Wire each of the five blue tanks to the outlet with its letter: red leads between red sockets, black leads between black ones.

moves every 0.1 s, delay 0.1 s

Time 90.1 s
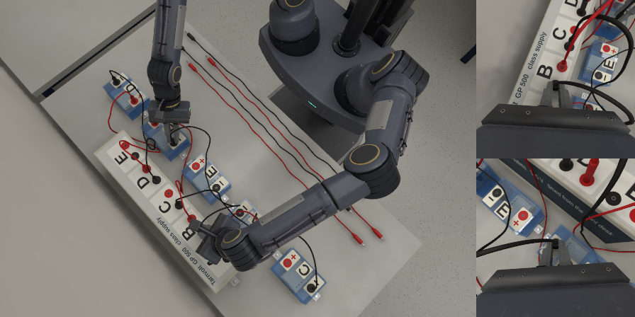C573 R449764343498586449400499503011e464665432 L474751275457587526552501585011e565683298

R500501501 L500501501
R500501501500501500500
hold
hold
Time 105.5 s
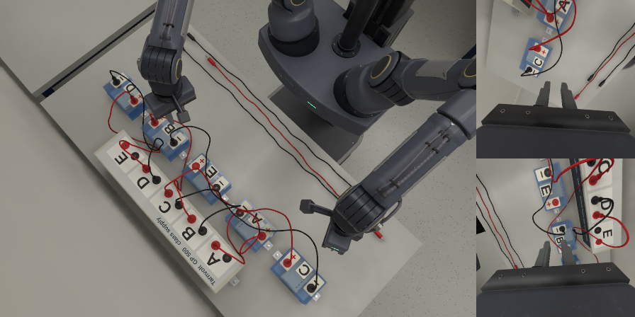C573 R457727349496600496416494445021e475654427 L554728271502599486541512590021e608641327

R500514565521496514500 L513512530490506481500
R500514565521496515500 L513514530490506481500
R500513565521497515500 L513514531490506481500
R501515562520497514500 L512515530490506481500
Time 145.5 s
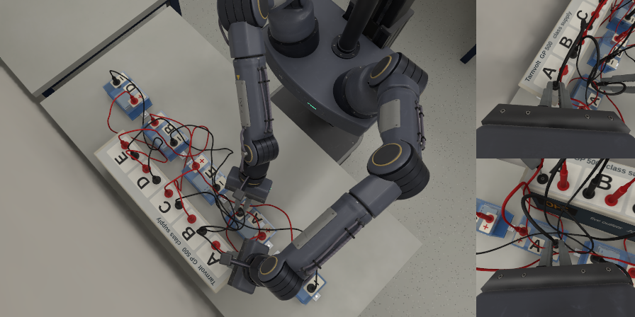C573 R499758290481586453407500537011e501664382 L491744257453586519537500593011e576676297

R500502498
R500504499
R500504501
R499502505
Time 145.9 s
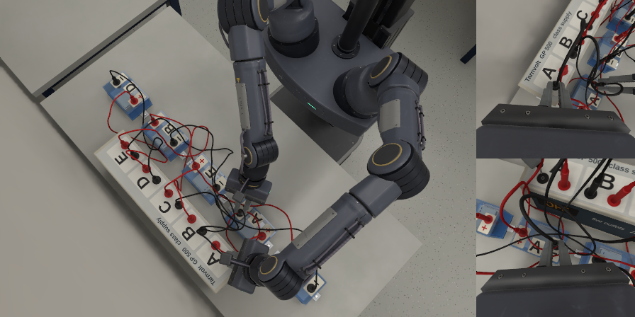C573 R499759289481586453407500537011e501665381 L491744257453586519537500593011e576676297

R499500509
R498499511
R498499511
R499497507
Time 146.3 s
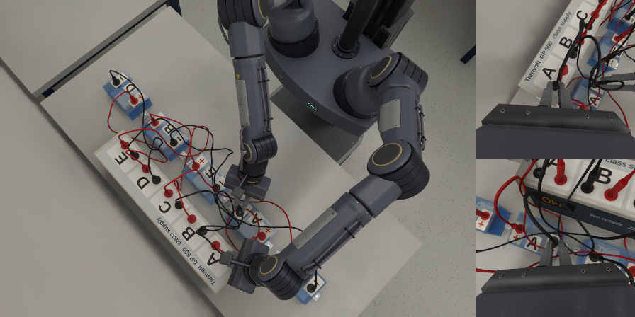C573 R498760292481586453407500537011e501663383 L491744257453586519537500593011e576676297

R500496502
R501496496
R502496493
R502497494
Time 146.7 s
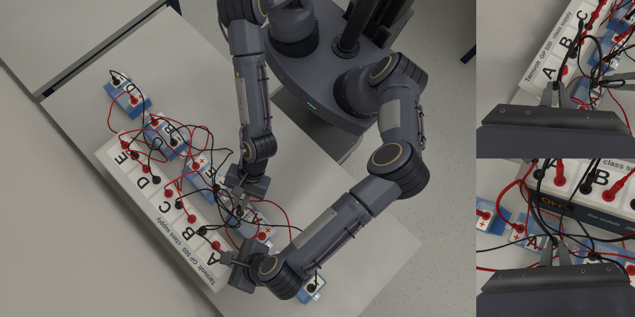C573 R498759292481586453407500537011e501663383 L491744257453586519537500593011e576676297

R501498497
hold
R500499501
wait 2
R500500501 L500500501
R500502501 L500502502
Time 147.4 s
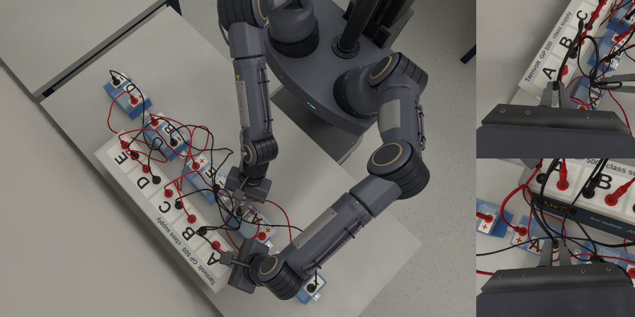C573 R499758290481586453407500537011e501664382 L491744257453586519537500593011e576676297

R500503501 L500504502
R500504501 L500505502
R500505501 L500505502
R500505502500500499500 L500505502
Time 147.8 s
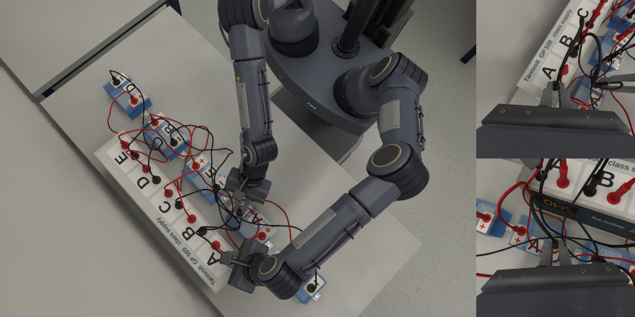C573 R499760290481586453407500537011e501665382 L491746258453586519537500593011e576677297

R500505502 L500505501
R499506502500500500500 L500505501
R500507502 L500506501
R500509502 L500508501
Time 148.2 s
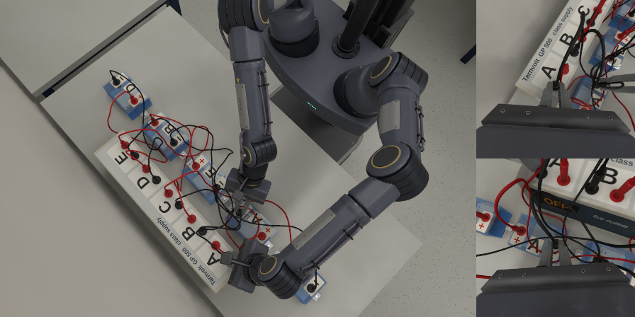C573 R499762290482586452407501537011e501665381 L491748258453586519537500593011e576678296

R499508502 L500508501
R499509502 L500508501
R499511502 L500510501
R500499501500500500500 L500499501
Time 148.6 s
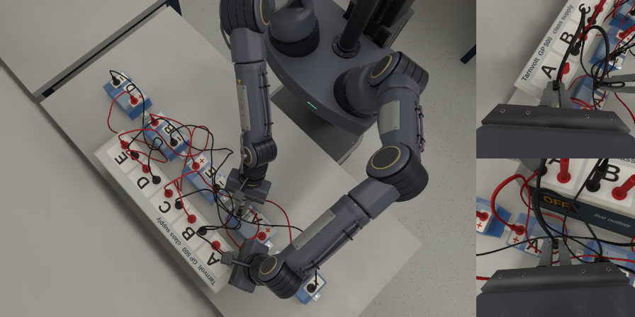C573 R499763290481586452407501537011e501666380 L491749258452586519537500593011e576678296

R499499501501500500500
hold
L500498501
hold
hold
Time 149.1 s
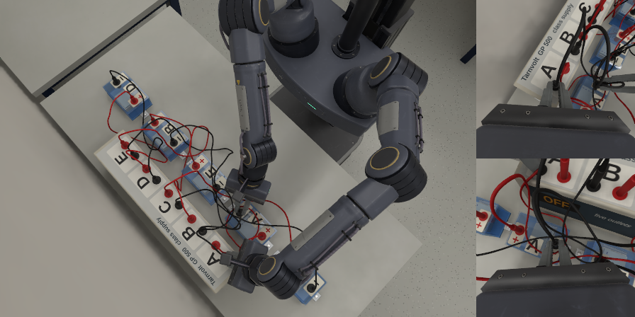C573 R499763290482586453407501537011e501666381 L491749258453586519537500593011e576678296

R500508503502500500500 L500507502499500499500
R500516503503500499500 L501515502499500498500
R500517503 L501517502
R500514503 L501514501500501498500
hold
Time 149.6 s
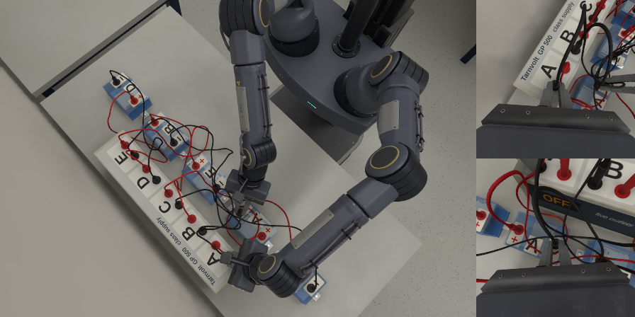C573 R499764290482586453407501537011e501667379 L491750258453586518537501593011e576679296

hold
R500507503502500500500 L500508501500500498500
R499501502501500500510 L500503501501500499510
R499500502 L500501501
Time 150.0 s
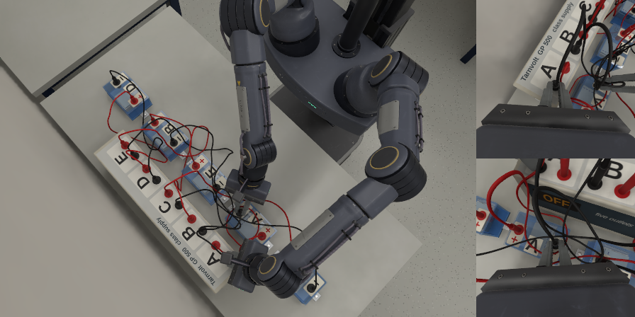C573 R499764290482586452407500537011e501667380 L491750258453586519537500593011e576679296

hold
L500501502499500500500
hold
hold
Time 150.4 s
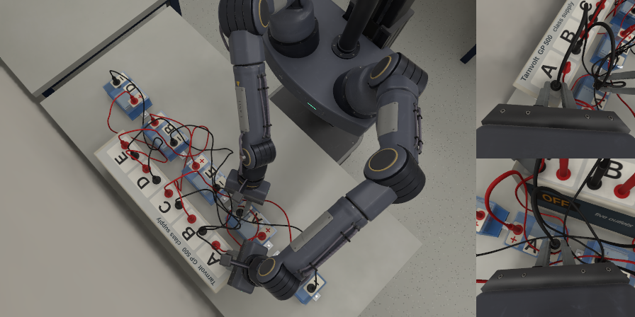C573 R498764290482586453407500537021e501667380 L491751257453586519537499593021e576679296

R501499502 L500498502
R502496504 L500493502
R503492507 L500486502
R504485512 L501475502
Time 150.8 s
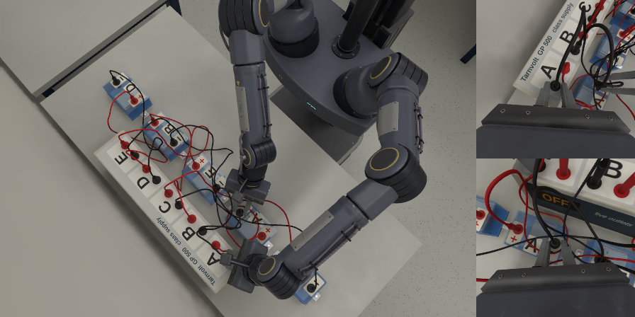C573 R499764290482587453407500537021e501666380 L491750258453586519537500593021e576678296

R506480516 L503466503
R507473520 L508464509
R507468522 L515466515
R502463526 L521471521
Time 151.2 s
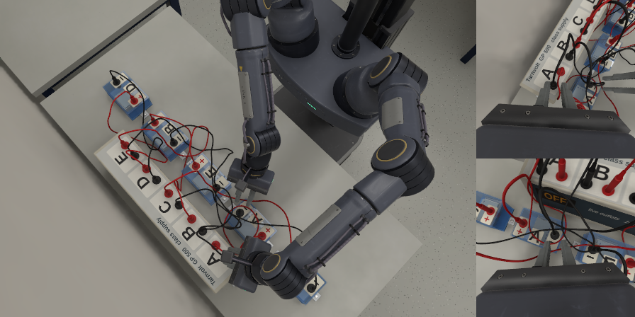C573 R501755297482587453407500537021e502658387 L492737259453586519537500593021e578672299

R497459529 L524477524
R491457533 L524480525
R487458535500500500500 L522482523
R485457536 L522482522
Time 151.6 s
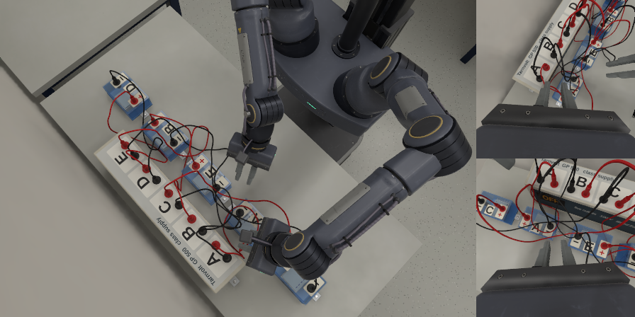C573 R500738309482586453407500537021e501647403 L502726268453586519537500593021e590659306

R485459537500500500540 L522482522500500500540
R482465541500500500540 L525484524500500500540
R481472545500500500540 L527486526500501500540
R479480549501500500540 L529487529500501499540
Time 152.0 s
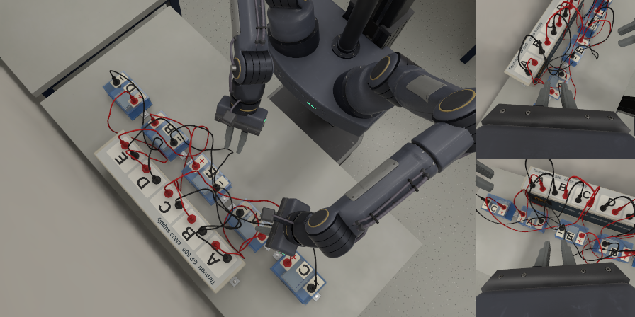C573 R493721325482586453407500537021e499640425 L512719278453586518537500593025e600650314

R478487551501500500540 L531489530500500499540
R478490552500500500540 L531491530501500500540
R478491552500500500540 L531491530501500500540
R478492551500500500540 L531491529500500500530
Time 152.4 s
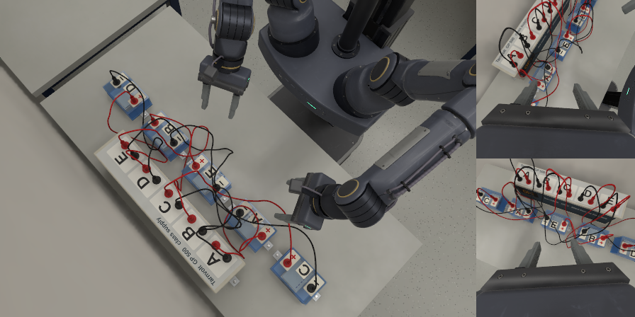C573 R484714347482586453407500537061e503636448 L526714290453586519537500593080e612642328

R481493545500500500540 L528492526
R485494535501501500538 L522494520
R491496521 L513496513
R495498510 L506498506
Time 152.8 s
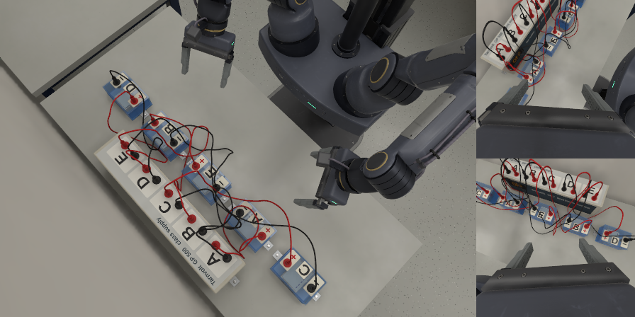C573 R475710367482586453407500537101e513636464 L538711302453586518537501593110e619637342

hold
R501500501500500500500
R501500500
hold
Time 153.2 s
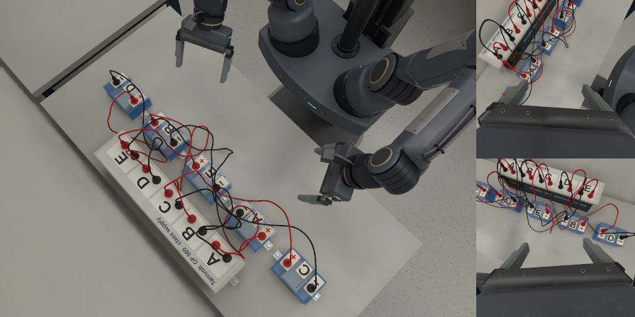C573 R474710369482586453407500537110e515636465 L539710303453586519537500593110e620637344

hold
L501500500
R501500500
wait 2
R501499501 L501499501
